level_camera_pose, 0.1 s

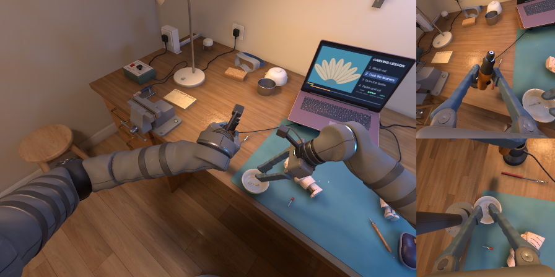R 170 570 340, -53 83 17, 34 3 94, 16. L 67 509 463, 22 59 78, 78 37 -51, 31. Camera 663, 0 76 65, 100 0 0
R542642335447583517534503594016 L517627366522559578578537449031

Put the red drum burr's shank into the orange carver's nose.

R545642334451585520550509586016 L517627366522559578578537449000
